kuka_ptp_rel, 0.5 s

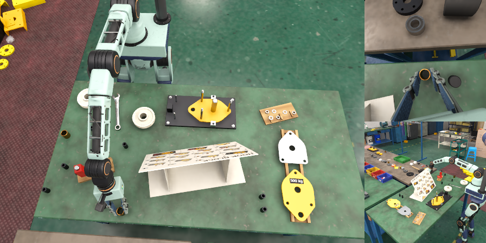R joints 0 74 1 43 7 42 -17, 815 30 37, 36 10 -93, 22 -98 -1, 31. Torso joints 433. Base. Camera 919 313 1096, -44 -4 -90, -6 100 -2

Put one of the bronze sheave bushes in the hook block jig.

PTP_REL {A1 -0.02, A2 -2.52, A3 -0.08, A4 0.83, A5 -0.12, A6 1.70, A7 0.29}
GRIP(25.5)
